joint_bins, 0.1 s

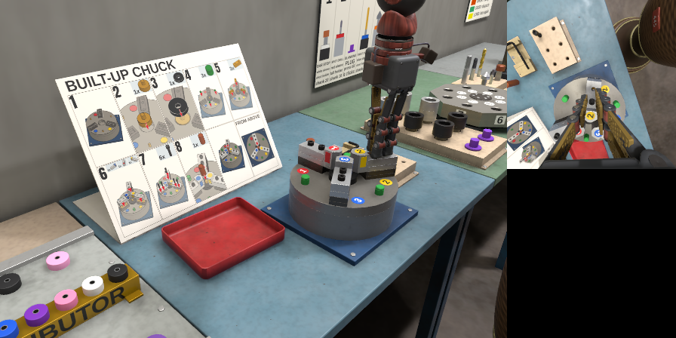R joints -22 0 37 109 0 33 -60, 436 165 152, 0 0 -100, -99 14 0, 17. Torso joints 205. Camera -93 780 507, 75 -47 -47, -53 -85 1

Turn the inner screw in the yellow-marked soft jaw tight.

128 129 128 127 128 128 86 53 128
